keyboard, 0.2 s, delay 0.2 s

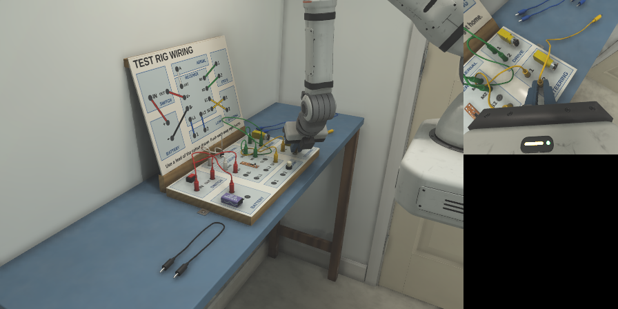R 191 475 1056, -9 77 63, 99 0 15, 10. Base. Camera 1346, 0 43 90, 100 0 0

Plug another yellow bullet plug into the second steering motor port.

> f2 x10
